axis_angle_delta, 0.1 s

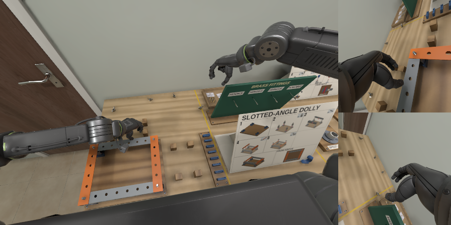R 490 -262 310, 0 0 -100, 86 50 0, 40, tips 12 13 104, 20 66 106, 5 66 105, -8 34 55, -18 32 50. L 397 98 124, 2 4 -100, -74 67 1, 35, tips 13 -15 105, 20 -63 105, 5 -63 105, -8 -34 56, -18 -33 50. Base. Head -9 54. Camera 125 -11 644, 57 -9 -81, -15 -99 0

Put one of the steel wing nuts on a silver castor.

right position: 0.0 0.0 0.0; rotation: -0.78 0.63 -0.03 0.1; gripper: 4.1; thumb: 0.0 0.0 0.0; index: 0.0 0.0 0.0; ring: 0.0 0.0 0.0; little: 0.1 0.0 0.0
left position: 2.8 1.9 -0.2; rotation: -0.01 -0.08 1.00 11.8; gripper: 3.5; thumb: 0.0 0.0 0.0; index: 0.0 0.0 0.0; little: 0.0 0.0 0.0
base: 0.0 0.0 0.0
